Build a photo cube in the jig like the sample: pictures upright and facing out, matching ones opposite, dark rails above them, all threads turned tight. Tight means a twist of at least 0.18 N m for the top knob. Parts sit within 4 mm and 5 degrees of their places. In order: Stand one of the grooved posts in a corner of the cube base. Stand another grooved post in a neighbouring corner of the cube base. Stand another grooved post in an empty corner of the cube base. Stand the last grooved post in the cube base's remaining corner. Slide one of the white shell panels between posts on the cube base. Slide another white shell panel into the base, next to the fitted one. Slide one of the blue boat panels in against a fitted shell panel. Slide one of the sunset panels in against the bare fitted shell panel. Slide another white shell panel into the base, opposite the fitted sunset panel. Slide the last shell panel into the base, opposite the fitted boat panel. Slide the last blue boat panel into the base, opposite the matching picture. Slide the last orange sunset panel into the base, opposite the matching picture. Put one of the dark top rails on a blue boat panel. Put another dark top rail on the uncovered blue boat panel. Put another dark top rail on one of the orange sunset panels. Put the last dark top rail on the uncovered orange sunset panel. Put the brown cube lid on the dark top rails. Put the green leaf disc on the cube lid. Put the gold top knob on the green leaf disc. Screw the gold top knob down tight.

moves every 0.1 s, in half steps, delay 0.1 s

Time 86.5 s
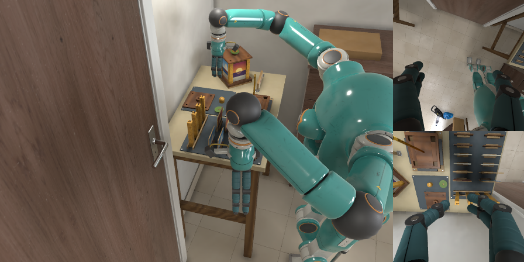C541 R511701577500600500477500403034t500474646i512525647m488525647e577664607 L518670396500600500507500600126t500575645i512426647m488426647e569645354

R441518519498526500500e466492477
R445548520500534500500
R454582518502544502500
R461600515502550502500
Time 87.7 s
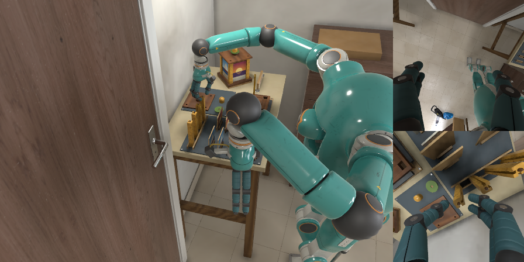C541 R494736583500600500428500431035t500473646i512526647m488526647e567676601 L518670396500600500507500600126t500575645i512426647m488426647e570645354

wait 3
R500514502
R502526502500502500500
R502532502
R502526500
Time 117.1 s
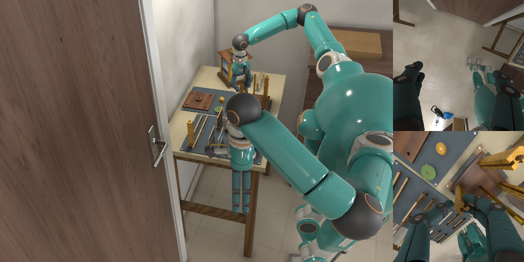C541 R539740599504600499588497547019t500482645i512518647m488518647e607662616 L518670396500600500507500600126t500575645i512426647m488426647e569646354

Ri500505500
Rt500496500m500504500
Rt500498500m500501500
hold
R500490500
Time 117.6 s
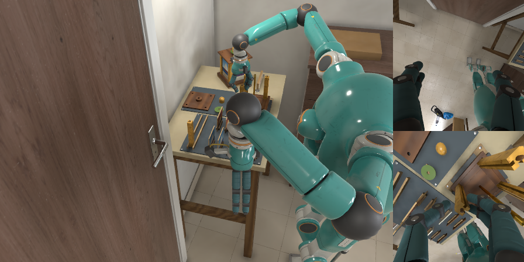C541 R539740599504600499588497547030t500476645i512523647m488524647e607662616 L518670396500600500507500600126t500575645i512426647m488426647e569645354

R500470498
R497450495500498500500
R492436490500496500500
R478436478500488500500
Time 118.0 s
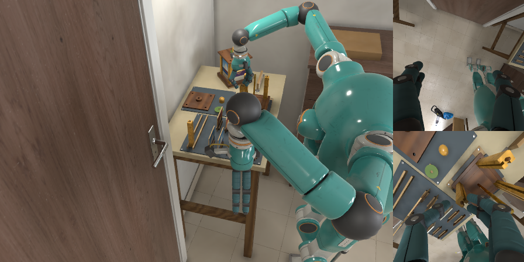C541 R538732598504600499588497548030t500476645i512523647m488524647e608660616 L518670396500600500507500600126t500575645i512426647m488426647e569645354

R459444460500476500500
R439460444500460500500e426544494
R424476429498446502500e401552483
R416488419498436502500e395560474
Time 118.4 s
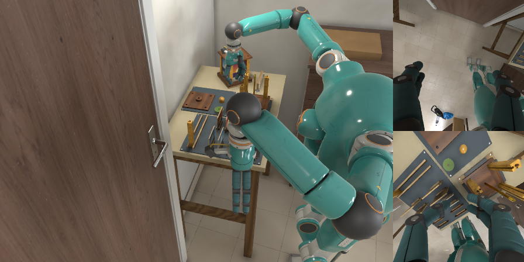C541 R528721589504600499575498566030t500476645i512523647m488523647e599665615 L518669396500600500507500600126t500575645i512426647m488426647e569645354

R416500417500430502500e391554461
R418500417499428504500
R420502418499428504500
R420506418499428504500
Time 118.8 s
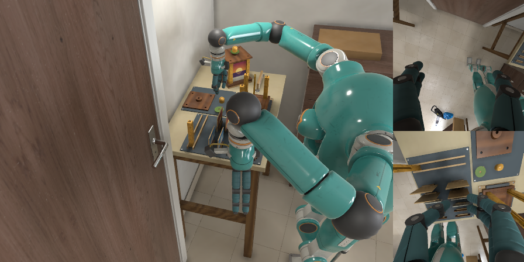C541 R510721571502600499533500595030t500476645i512523647m488523647e576675608 L518670396500600500507500600126t500575645i512426647m488426647e570645354

R418508417499428504500
R418512415500430502500
R421516414500434502500
R425526421499444504500
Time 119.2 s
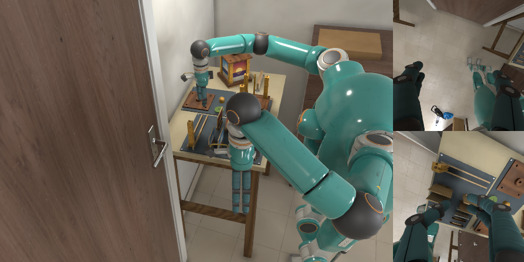C541 R493723553502600500480501598030t500476645i512523647m488523647e557680592 L518670396500600500507500600126t500575645i512426647m488426647e570645354

R437540435501456504500
R456548455502472502500
R476550477500488502500
R489538492
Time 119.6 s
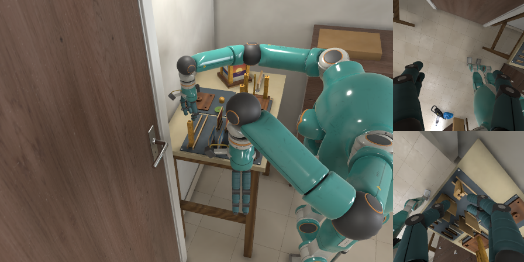C541 R480733540501600500454500589030t500476645i512523647m488523647e545683576 L518670396500600500507500600126t500575645i512426647m488426647e570645354

R498520500500500502500
hold
hold
hold
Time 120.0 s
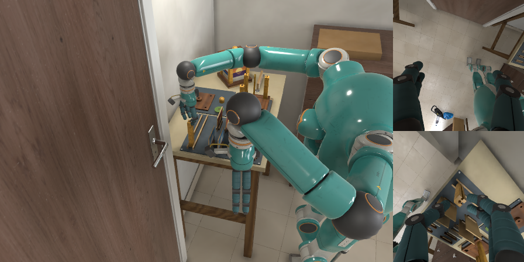C541 R480735540500600500453500589030t500476645i512523647m488523647e545685576 L518670396500600500507500600126t500575645i512426647m488426647e570645354

hold
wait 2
R500514498
R500528498
R500534498
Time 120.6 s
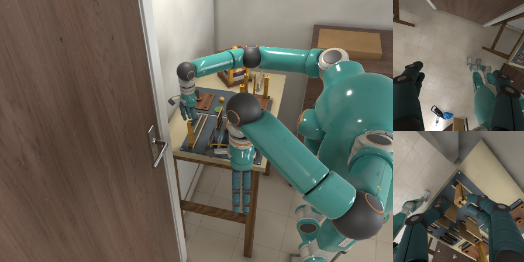C541 R480737540500600500453500589030t500476645i512523647m488523647e545685576 L518670396500600500507500600126t500575645i512426647m488426647e570645354

R500528500
R500518500
hold
hold
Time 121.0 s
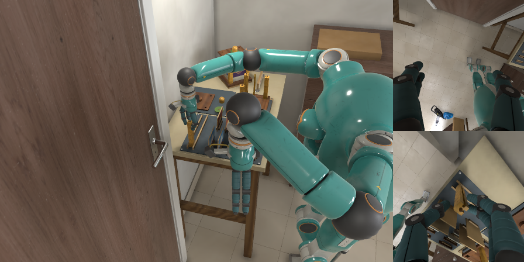C541 R480742540500600500453500589030t500476645i512523647m488523647e546688576 L518670396500600500507500600126t500575645i512426647m488426647e570645354

hold
Rt500508500i500492500m500491500
Rt500511500i500488500m500488500
Rt500511500m500489500
Rt500503499i500497499m500497499
Rt500506496i500496497m500495497
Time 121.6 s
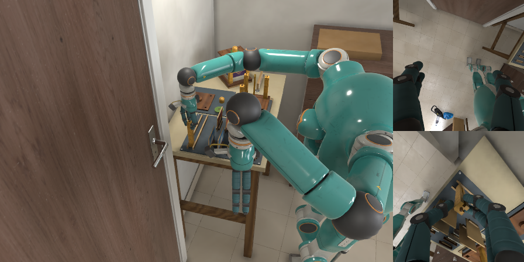C541 R480742540500600500453500589016t500483646i512516647m488516647e546688576 L518670396500600500507500600126t500575645i512426647m488426647e570645354

Rt500511494i500493496m500492495
hold
Rt500511496i500492497m500491497
hold
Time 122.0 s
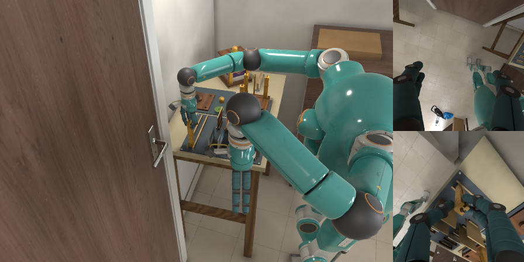C541 R480742540500600500453500589014t500484644i512515646m488516646e546688576 L518670396500600500507500600126t500575645i512426647m488426647e570645354

hold
R500478500
R502454500
R511436508
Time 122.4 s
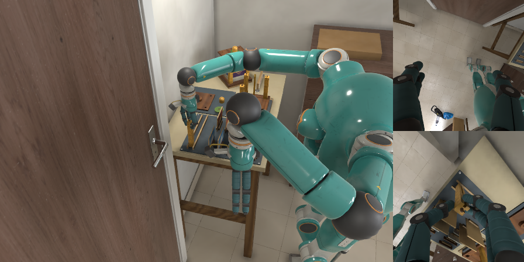C541 R480741540500600500453500589014t500484644i512515646m488516646e546687576 L518670396500600500507500600126t500575645i512426647m488426647e570645354

R523432517500500498500
R546428537503500496500
R571432554503500494500e544454569
R589444566503500494500e564440583
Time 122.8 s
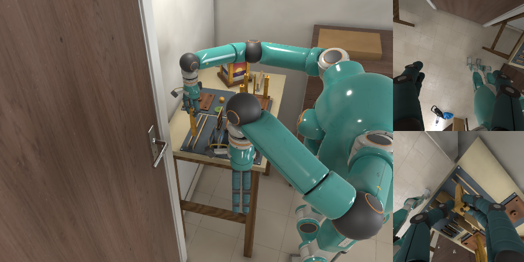C541 R486726544501600501454500589014t500484644i512515646m488516646e548680581 L518670396500600500507500600126t500575645i512426647m488426647e570645354

R599458569503502493500e574448581
R605474569503502493500e582464574
R609494567504500491500
R610502565506500491500
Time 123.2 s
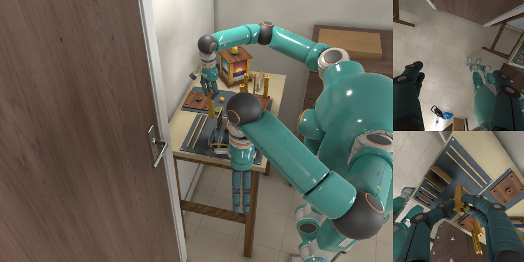C541 R509716560505600504454499589014t500484644i512515646m488516646e569669602 L518670396500600500507500600126t500575645i512426647m488426647e570645354

R612510566506500489500
R612514564504500489500
R612518564504502491500
R611524562503502493500
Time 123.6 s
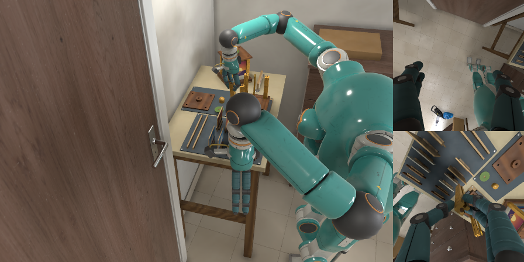C541 R533718574511599508454498589014t500484644i512515646m488516646e591663613 L518670396500600500507500600126t500575645i512426647m488426647e570645354

R607532559503500493500
R596544555503500493500
R581552546503500494500
R551554530
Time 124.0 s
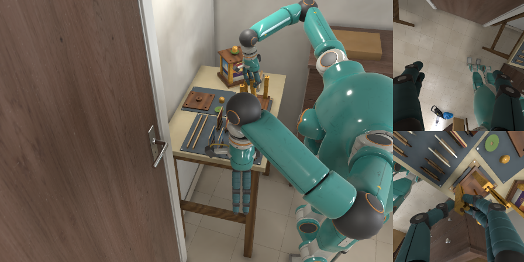C541 R552725585515598510454498589014t500484644i512515646m488516646e608655615 L518670396500600500507500600126t500575645i512426647m488426647e570645354

R524548515
R507530503
R502512500
R500502500
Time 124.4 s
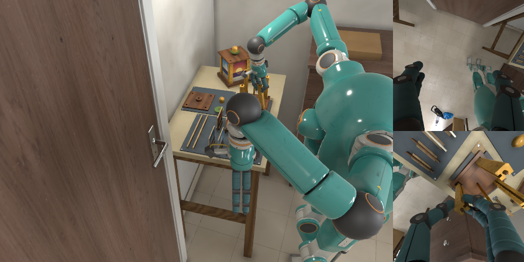C541 R560734589516598511454498589014t500484644i512515646m488516646e613652614 L518670396500600500507500600126t500575645i512426647m488426647e570645354

hold
hold
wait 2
R500504498500502500500
R502508498
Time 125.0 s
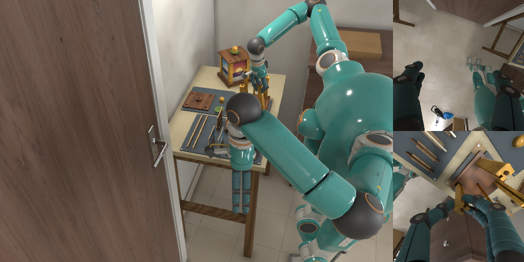C541 R560735589516598511454498589014t500484644i512515646m488516646e613652614 L518670396500600500507500600126t500575645i512426647m488426647e570645354

R502510498
R500506500
R496504497
R493502497
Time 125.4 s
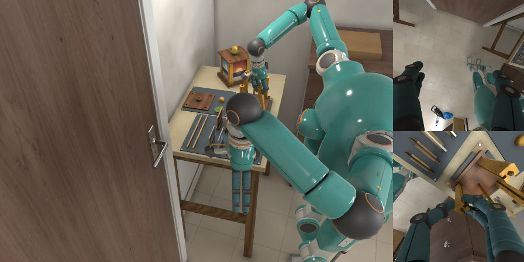C541 R560736588516598511455498589014t500484644i512515646m488516646e613653615 L518670396500600500507500600126t500575645i512426647m488426647e570645354

R493502497
R493500497
R494502497
R498504500
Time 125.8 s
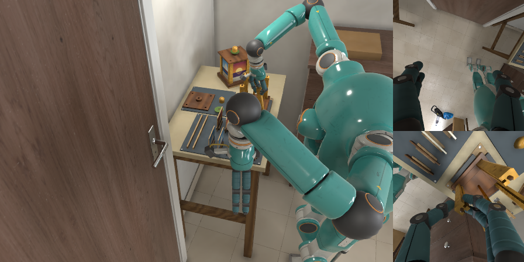C541 R559737588516598511455498589014t500484644i512515646m488516646e611654615 L518670396500600500507500600126t500575645i512426647m488426647e570645354

R507506503497500506500
R517506507494500511500m500490496
R522506510493500515500
R524508511493500517500
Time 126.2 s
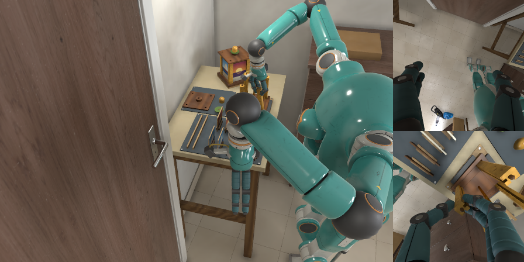C541 R560738588513599509455498589014t500484644i512515646m488516646e615652614 L518670396500600500507500600126t500575645i512426647m488426647e570645354

R521510510491500515500
R515508509494500511500
R507504505497500506500
hold
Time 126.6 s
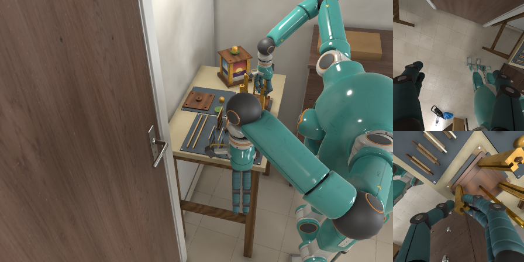C541 R564740590502600504455497589014t500484644i512515646m488515646e623644611 L518670396500600500507500600126t500575645i512426647m488426647e570645354

R500502500
hold
Rt500508497i500494498m500493497
Rt500503499i500498499m500497499
Rt500499500i500501500m500501500
Rt500498500i500502500m500502500
Rt500497500i500503500m500503500
Rt500497500i500503500m500503500
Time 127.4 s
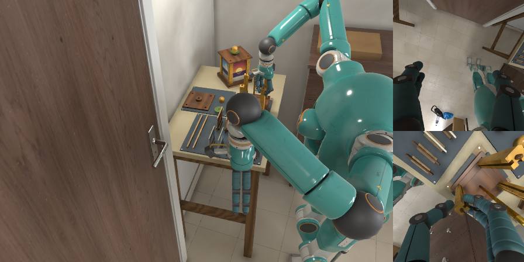C541 R564740591502600503455498589018t500482645i512517646m488517646e624643610 L518670396500600500507500600126t500575645i512426647m488426647e570645354

Ri500503500m500503500
Rt500498500
R500496500t500498500i500502500m500502500
R500478500t500498501i500502501
R500458498t500498501
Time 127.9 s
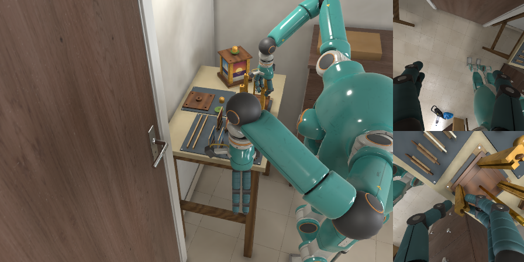C541 R564740591502600503455498589024t500479645i512520646m488521646e624643610 L518670396500600500507500600126t500575645i512426647m488426647e570645354

R496444491500498500500
R488440479500496500500
R476454457500490500500
R462476432500482502500
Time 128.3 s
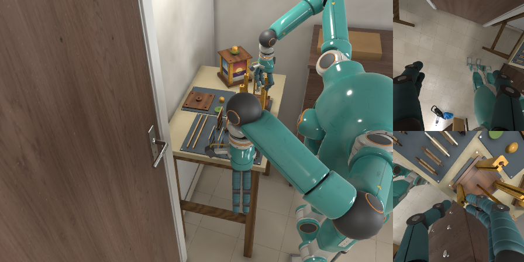C541 R562728587501600504454497589027t500477646i512522647m488521646e626641609 L518670396500600500507500600126t500575645i512426647m488426647e570645354

R450502411500472502500
R444522400498466502500
R440536397500460502500e366604518
R440544397500458502500
